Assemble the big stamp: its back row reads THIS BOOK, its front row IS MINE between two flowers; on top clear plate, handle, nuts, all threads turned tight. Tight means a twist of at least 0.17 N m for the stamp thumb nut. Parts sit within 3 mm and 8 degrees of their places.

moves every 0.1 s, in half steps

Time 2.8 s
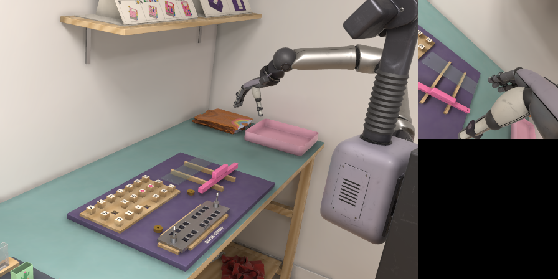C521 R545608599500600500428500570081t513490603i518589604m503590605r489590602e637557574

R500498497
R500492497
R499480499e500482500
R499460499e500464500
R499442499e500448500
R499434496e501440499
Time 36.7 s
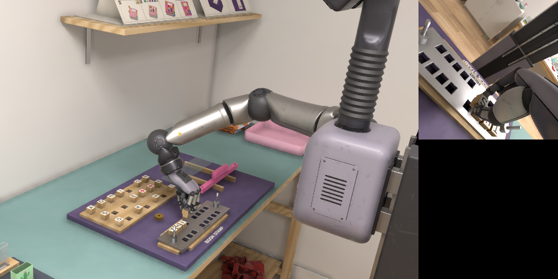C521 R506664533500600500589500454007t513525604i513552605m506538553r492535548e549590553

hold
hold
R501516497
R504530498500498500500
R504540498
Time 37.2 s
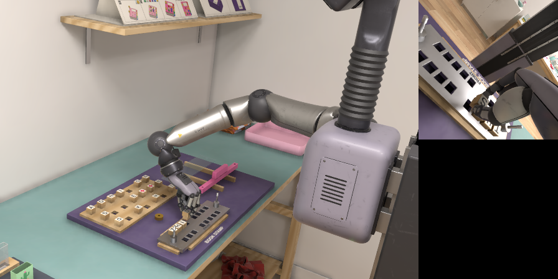C521 R506666532500600500588500452007t513525604i513552605m506538553r492536547e549591552

R502538499t501509498i501491498
R499528498t500503499i500497499
R499518498t500499500i500501500
Rt500498500i500502500
Rt500497500i500503500
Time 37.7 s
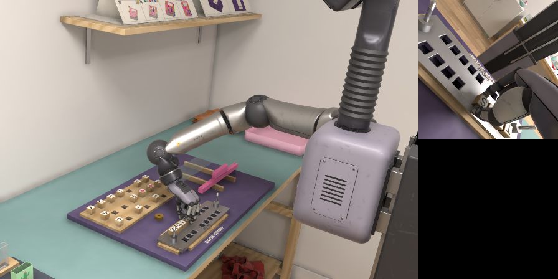C521 R506672533500600499588500453009t513524604i513554605m506538553r492536547e548595551

Rt500498500
hold
Ri500501500m500499504r500499504
Rt500499500i500501500m500498506
R501496497i500501500m500498506r500500505
R501486497i500501500m500500504r500499505
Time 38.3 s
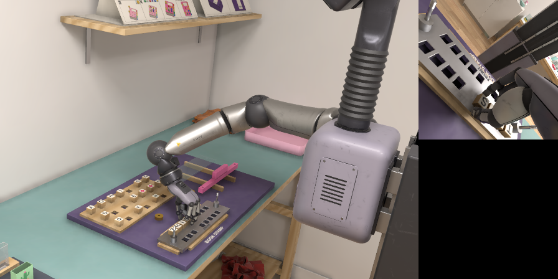C521 R506672533500600500588500453012t512522604i513557605m506536557r492535550e548595551

R499470498500498500500t500497500i500503500m500501503r500499504
R492446497500486500500m499501503r500499503
R484430495500468500500
R471436493502440499500
R459454490502416499500m500500501
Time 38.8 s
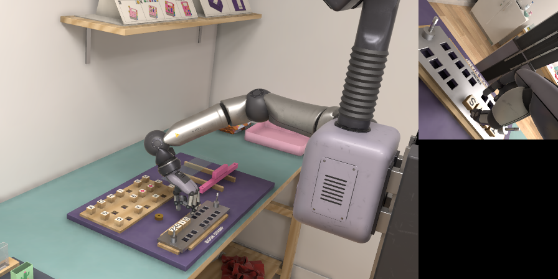C521 R504663532500600499594500465016t512519604i513560605m505536562r492534555e546590550

R451476489502400499500
R447488490500394500500
R446494488500392500500
R445496490500392500500
R447498490503390501500
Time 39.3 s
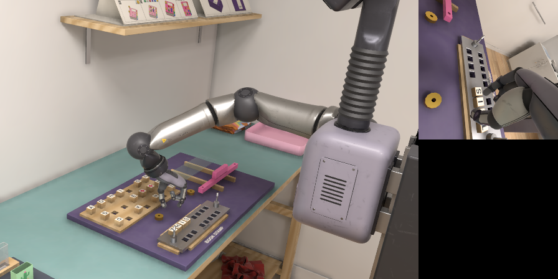C521 R494660531500600499595500533017t512519604i513560605m505536562r492534555e537587539

R446498488503390501500
R446498488501390502500
R446498488500390500500
R447498490500390500500
R447498490500390500500
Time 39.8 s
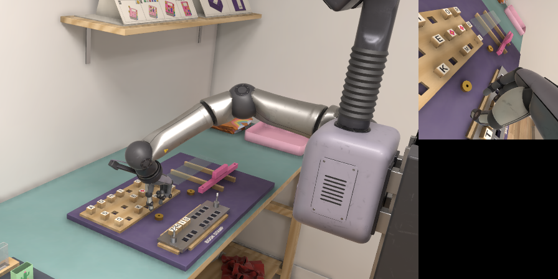C521 R483660529500600500548500588017t512519604i513560605m505536562r492534555e534583534

R445498490500392500500
R445498490500392500500
R447498490501392502500
R447498490501390502500e519484528
R447498490501390502500
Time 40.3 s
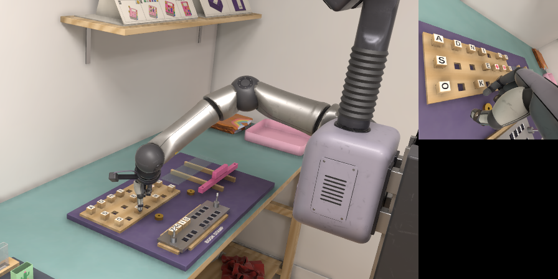C521 R472660527500600500477500597017t512519604i513560605m505536562r492534555e536579536

R447500490500390500500
R448508491500392500500
R452520491500398500500
R462540493501420502500
R472554494499444503500
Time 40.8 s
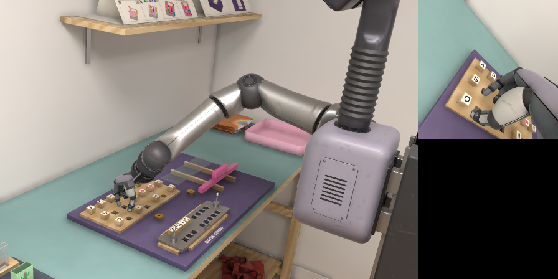C521 R462663526501600500420500559017t512519604i513560605m505536562r492534555e539579541

R485548497
R492530497498486501500
R499512498
hold
hold
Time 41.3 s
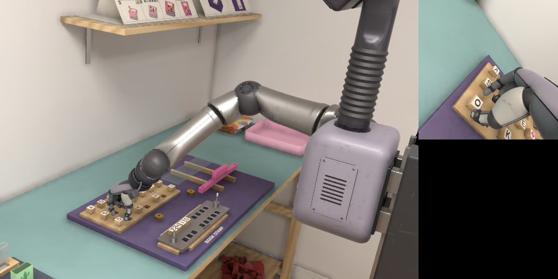C521 R460669525500600500412500548017t512519604i513560605m505536562r492534555e539583541

hold
R501510497t501502500i500498500
R500522496t500504500i500496500
R500522496t500503500i499497500
R501516497t500504500i500495500
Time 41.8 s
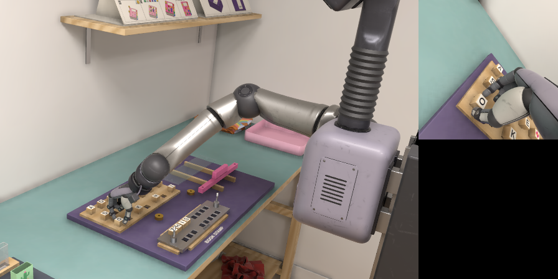C521 R460672525500600500412500548012t513522604i513557605m505536562r492534555e538585540

Rt500504500i500495500
R502500499i500495500
R501486497t500503500i500495500
R504470498t500501500i500497499
R515446503500488500500t500506499i501493498m500500499r500500499
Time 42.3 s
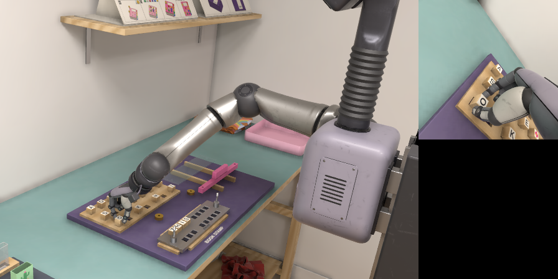C521 R461671525500600500412500548008t513524605i513553606m505536562r492534555e538585540

R532432513500474500500t501511497i502489496m500500497r500500497
R563440525500448500500t501513496i502489496e571444571
R591458536500424500500t501514496i502488496m500500497
R613476542500408500500m500500497r500500498
R619490541500400500500r500500498
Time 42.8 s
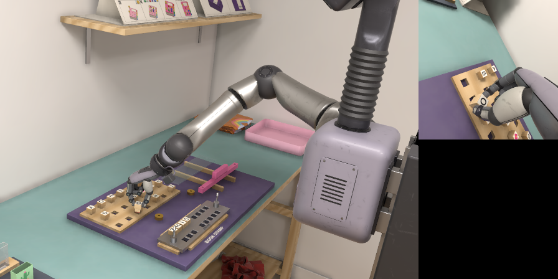C521 R474662531501600500400500509006t512525604i513552605m505537558r492534552e551574552

R612496536498406501500m500500497r500500498
R599498534498416501500e495392448
R589494537499424503500m500500497r500500498e474402430
R596492544501420502500e475428439
R609494549502412499500
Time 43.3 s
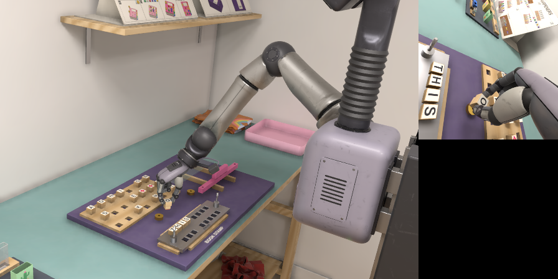C521 R493662539499600500411499454006t512526604i513552605m505537554r492534549e555558548

R616498549501406497500t502513496m500501498r500501498
R615506546500408496500
R596516535500422496500
R572524525500440496500
R544520515501464497500r500501500
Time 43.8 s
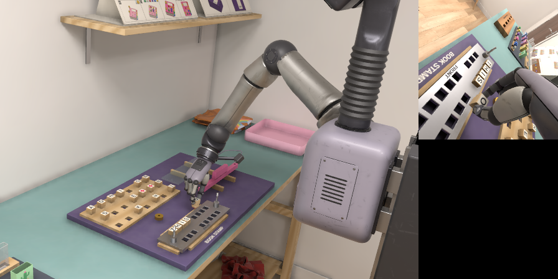C521 R512664546500600500447500415006t513526604i513552605m505538553r492535547e555557548

hold
hold
hold
hold
R501514497500498500500
R501528497
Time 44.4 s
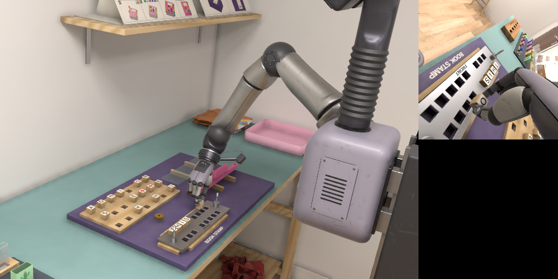C521 R514665547500600500451500413006t513526604i513552605m505538553r492536547e555558549

R501538497e488532507
R501538497t501509497i501491497
R501528497t500503499i500497499
R499518498t500499500i500501500
Rt500498500i500502500
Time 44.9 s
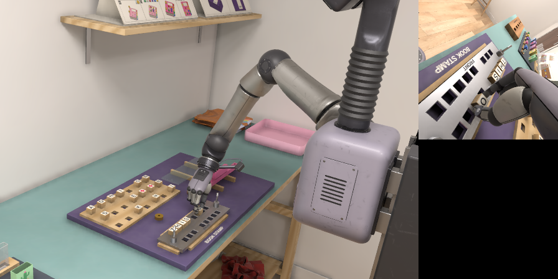C521 R514671547500600500452500412008t513525604i513553605m505538553r492536547e553563550

Rt500497500i500503500
hold
hold
R501498497t500499500i500502500m500499504r500499504
Rm500498506r500498505
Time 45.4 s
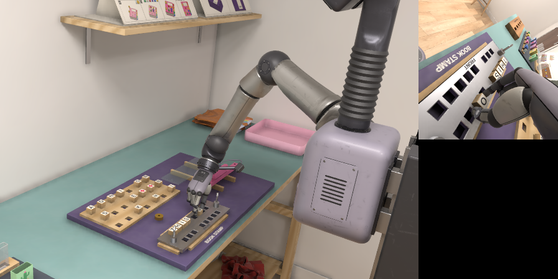C521 R514672547500600500452500412012t512522604i513557605m505537554r492535549e553564550

Rm500498506r500498506
Rr500499505
Rm500501503
Rm500501503
Rm500501503
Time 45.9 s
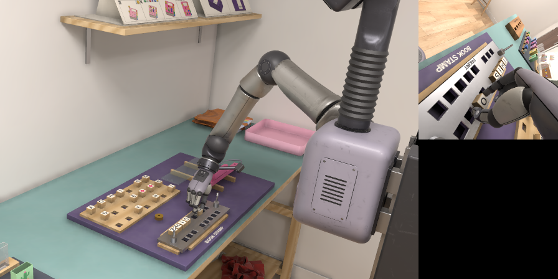C521 R514672547500600500452500412013t512522604i513558605m505536560r492534555e553564550

hold
hold
R501484497
R499470498t500497500i500502500
R491446509500512500500
R480432522500528500500t500498500
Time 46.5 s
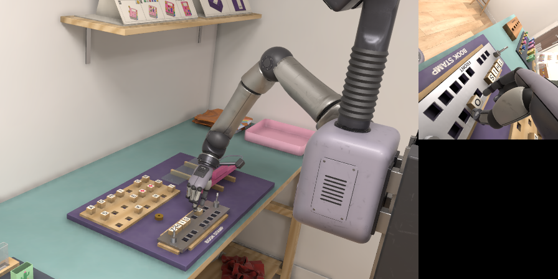C521 R513667548500600500450500413016t512519604i513559605m505536562r492534555e554561550

R460438548500556500500e519460492
R443454568500578500500
R431474584500594500500
R425488589500602500500
R424494592500604500500
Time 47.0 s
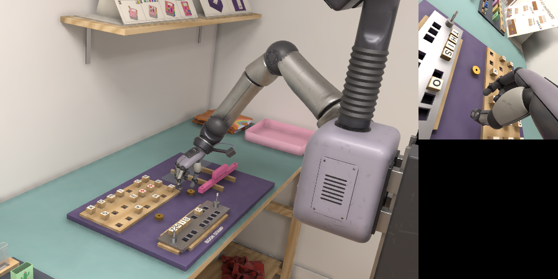C521 R503660560500600500416500445016t512519604i513560605m505536562r492534555e557557549

R422498593500606500500e482518496
R423498595501606502500e468522487
R422500593503606501500e456528476
R426512591503604501500e440540464
R430526587502598499500e426560453
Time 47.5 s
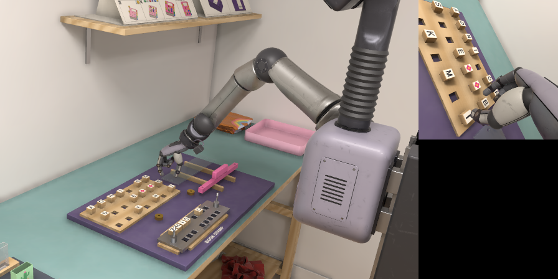C521 R487661580501600499402501520016t512519604i513560605m505536562r492534555e550562546

R444542566503576501500e433572463
R459552542501552502500e452574478
R476544519502528504500e475554491
Re489530497
hold
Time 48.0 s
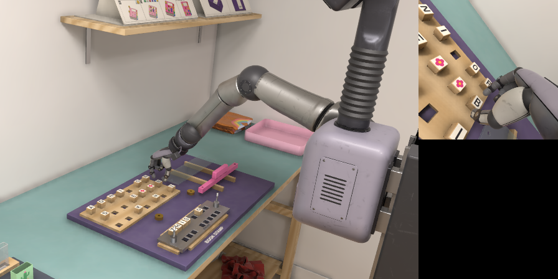C521 R481669588500600499412500548016t512519604i513560605m505536562r492534555e541573541

hold
hold
hold
R500512500
R500524500500502500500t500505499i500496499
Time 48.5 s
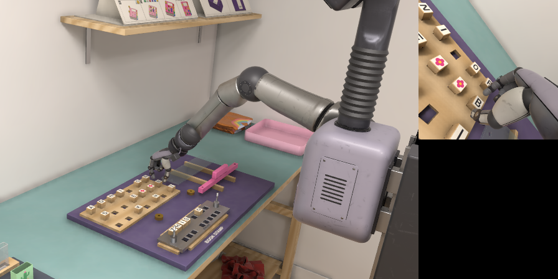C521 R481670588500600500412500548016t512519604i513560605m505536562r492534555e541574541

R500526500t501503500i500497500
Rt501504500i500496500
Rt500503501
R501498497i500496500
R501484497t500503500i500496500
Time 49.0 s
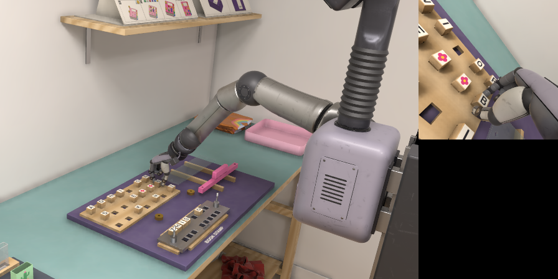C521 R481673588500600500412500548009t513524605i513555605m505536562r492534555e541577542

R502468495t500505500i500496500
R509446484t500502500i500499500
R522434468t501506498i501495498m500500499
R538446448499500498500t501511496i502490496m500500497r500500498e586426561
R546462433t501513496i502487496
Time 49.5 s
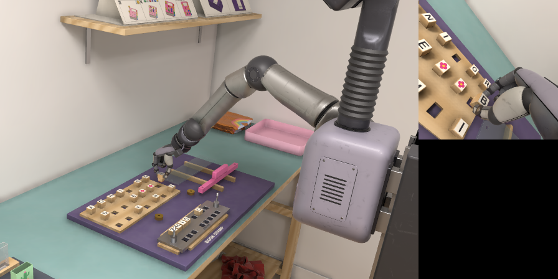C521 R483665585500600500413500549006t513526604i513553605m505536561r492534555e545567544

R548476425m500500497r500500497
R551480412m500500497
R560484396r500500498
R570490379m500500497r500500498e591506547
R578492373e579510538
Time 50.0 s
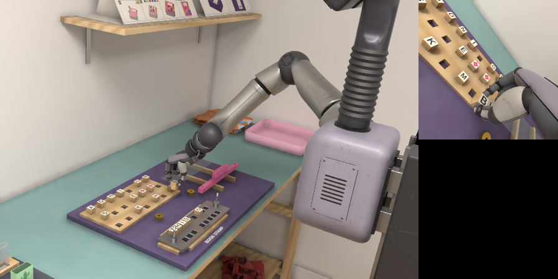C521 R496662565501600499413501549006t513526604i513553605m506537556r492534551e568564560

R580496374501500502500m500500497r500500498
R580500377
R568510394r500501498
R553518416m500501499r500501498
R535522446
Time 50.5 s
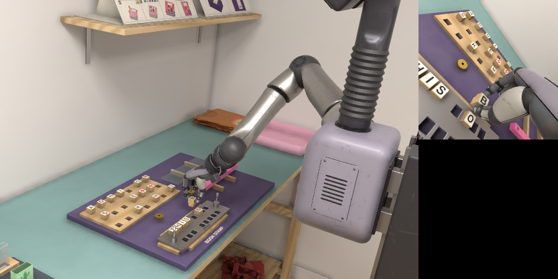C521 R510663545500600500413500549006t513526604i513553605m506537554r492535548e576567564

hold
Rm500501499r500501499
hold
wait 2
R501498497
R501502497
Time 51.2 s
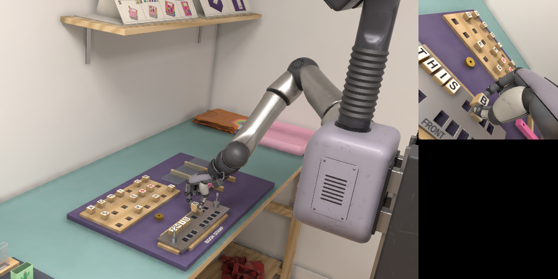C521 R511665542500600500413500549007t513526604i513553605m506538552r492536547e575569564

R500516496
R500530496
R500538496
R501538497t501508498i501492498
R501528497t500502499i500498499
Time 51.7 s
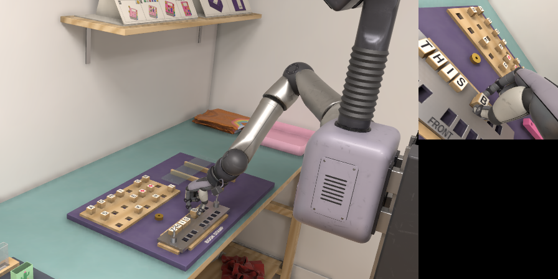C521 R511671542500600500413500549007t513526604i513553605m506538552r492536547e573572564

R503518496t500499500i500501500
Rt500498500i500502500
Rt500497500i500503500
Rt500497500
hold
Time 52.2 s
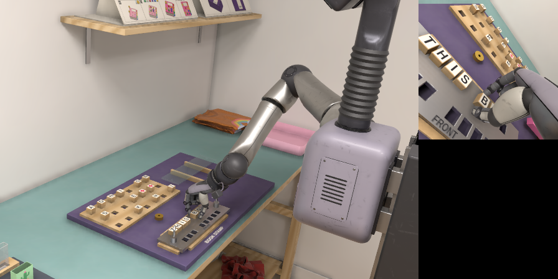C521 R511672542500600500413500549012t513523604i513557605m506538552r492536547e572574565

Rt500498500m500499504r500499503
Rm500498506r500499504
R500496500m500499507r500500505
R500482500m500500506r500499505e513494502
R496468502t500498500i499502500m500500502r500499504
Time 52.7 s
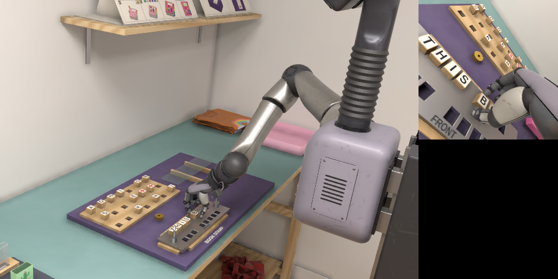C521 R511672542500600500413500549013t512521604i513557605m506537560r492535552e572574565

R481458515m500500502r500499503
R460456532t500498500i500502500m500500502
R435466557
R416476576
R404486587e451488476
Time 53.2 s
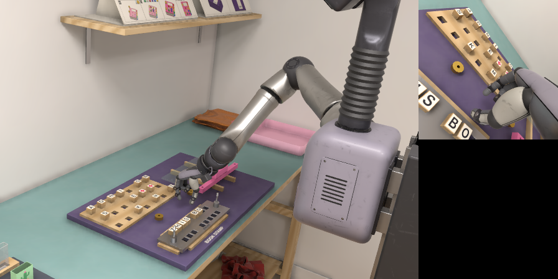C521 R502665551501600500413501549016t512519604i513560605m506537562r492534555e572568563

R397492593e439494471
R396496594e428504466
R397498593e418506455
R398498590e411514447
R396494589e421540458
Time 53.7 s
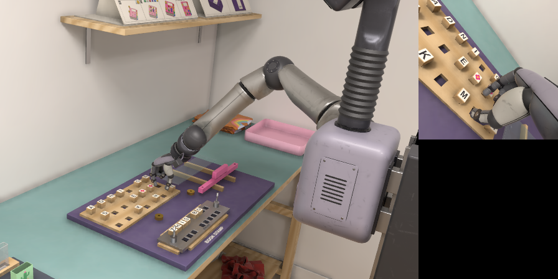C521 R482665569501600499413502549016t512519604i513560605m506537562r492534555e557568555

R394496586e447576481
R401502582502500504500
R423518568
R449530554
R474528532
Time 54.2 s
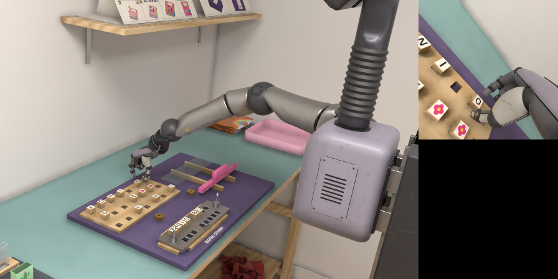C521 R465668583500600500412500548016t512519604i513560605m506537562r492534555e549586553

hold
R497506504
hold
hold
hold
